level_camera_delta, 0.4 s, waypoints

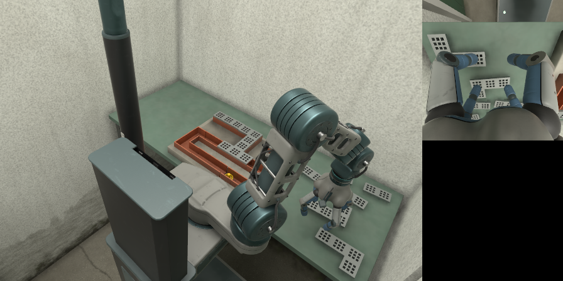R 401 756 540, -1 100 0, -7 0 100, 87, tips 0 -53 157, 53 0 157, 0 53 157, -53 0 157. Base. Camera 857, 4 66 75, 100 -6 0

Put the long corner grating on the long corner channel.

R549561447500497499501i500500500m500500500r500500500 B500500500
